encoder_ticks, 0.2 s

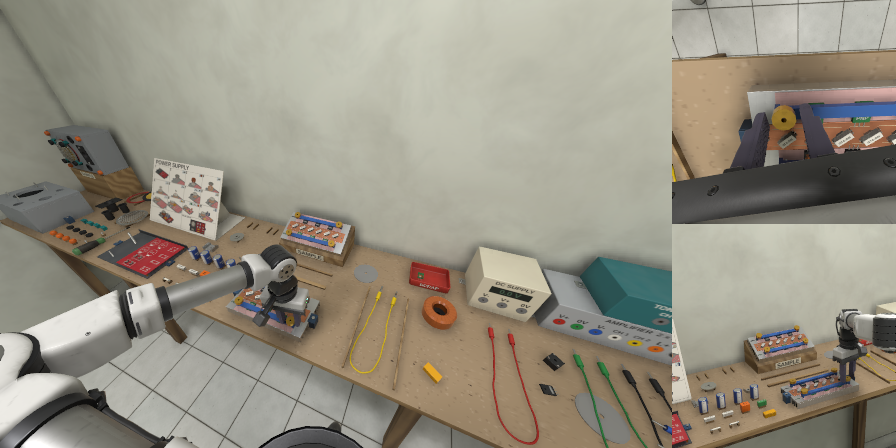R joints -64 99 100 127 89 76 144, 621 13 57, 0 0 -100, 44 90 0, 34. Torso joints 611. Base. Camera 255 -22 638, 78 -21 -59, -25 -97 0
1316,3179,3186,3498,3056,2916,3683,34,611,0,0,2048

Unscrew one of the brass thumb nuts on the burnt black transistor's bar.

1314,3200,3148,3496,3015,2934,3668,34,611,0,0,2048
